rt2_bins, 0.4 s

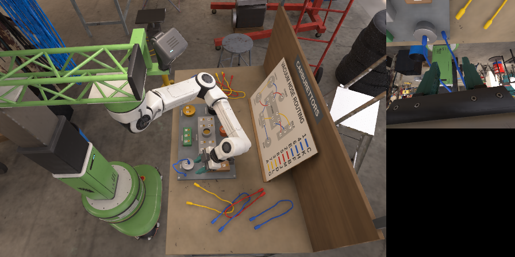R 555 -79 167, -64 -3 -77, 14 -99 -8, 45. Base. Camera 592 -493 1125, -5 55 -84, 100 0 -7

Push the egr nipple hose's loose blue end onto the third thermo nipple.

0 141 128 149 128 128 128 134 128 128 128
